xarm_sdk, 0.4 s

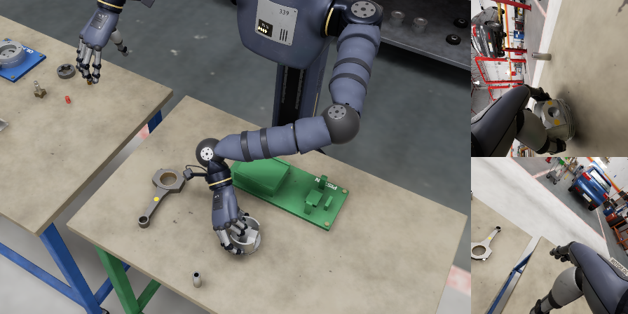R 527 -249 288, 0 0 -100, 100 0 0, 96, tips 15 -12 123, 21 106 124, 4 106 125, -13 107 122, -28 104 102. L 631 216 31, -16 65 -74, -97 -24 0, 73, tips 15 -2 125, 24 -90 126, 6 -90 125, -10 -40 61, -21 -40 55. Camera 1150 518 1089, -53 -33 -78, -54 84 0
right.set_servo_cartesian([527.3, -249.0, 288.4, -179.9, 0.0, 90.0])
right.set_gripper_position(850)
right.move_thumb(14.9, -12.0, 123.1)
right.move_index(21.1, 105.6, 124.2)
right.move_middle(4.0, 106.3, 125.3)
right.move_ring(-12.5, 106.7, 121.6)
right.move_little(-28.1, 104.3, 102.2)
left.set_servo_cartesian([631.2, 215.7, 31.0, -180.0, 41.9, -76.0])
left.set_gripper_position(644)
left.move_thumb(15.3, -2.4, 125.0)
left.move_index(23.8, -90.0, 125.5)
left.move_middle(6.2, -90.1, 125.1)
left.move_ring(-9.8, -40.3, 61.1)
left.move_little(-20.8, -39.5, 55.4)

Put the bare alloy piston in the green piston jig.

right.set_servo_cartesian([527.3, -248.8, 288.4, -179.9, 0.0, 90.0])
left.set_servo_cartesian([630.8, 216.4, 44.8, -180.5, 41.3, -76.4])
left.set_gripper_position(511)
left.move_thumb(17.3, -43.8, 118.8)
left.move_index(21.9, -69.5, 124.8)
left.move_middle(6.0, -70.6, 122.3)
left.move_ring(-9.7, -41.1, 56.9)
left.move_little(-20.7, -39.2, 52.5)
